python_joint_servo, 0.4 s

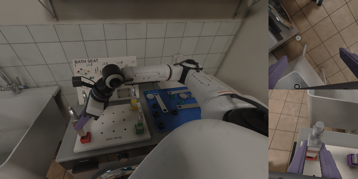R joints 76 55 -75 122 -103 59 13, 473 -91 151, 36 51 -78, 81 -58 -1, 28. L joints 117 52 -90 107 -67 106 -93, 400 240 286, 0 0 -100, -48 88 0, 128. Torso joints 387. Base. Head -46 37. Camera 131 -62 520, 56 -57 -60, -72 -70 0
right.servo_j([1.320, 0.963, -1.306, 2.128, -1.795, 1.037, 0.225])
right.gripper.move(0.028)
left.servo_j([2.047, 0.911, -1.565, 1.868, -1.168, 1.842, -1.624])
left.gripper.move(0.128)
torso.move(0.387)
base.move(0.000, 0.000, 0.000)
head.move(-0.799, 0.648)

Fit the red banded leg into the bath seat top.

right.servo_j([1.301, 0.967, -1.312, 2.123, -1.809, 1.021, 0.215])
right.gripper.move(0.000)
